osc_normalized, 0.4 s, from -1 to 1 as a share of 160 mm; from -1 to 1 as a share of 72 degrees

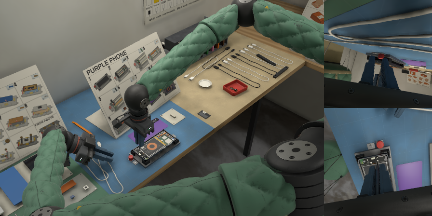R 666 237 78, 0 0 -100, 100 9 0, 9. L 711 345 36, -50 -69 -53, 81 -59 0, 14. Base. Camera -92 758 994, 59 -49 -64, -64 -77 0

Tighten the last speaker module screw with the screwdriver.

[0.012, 0.008, 0.003, -0.001, 0.001, 0.649, 0.99, 0.000, 0.000, 0.000, 0.000, 0.000, 0.000, 0.74, 0.000, 0.000, 0.000]
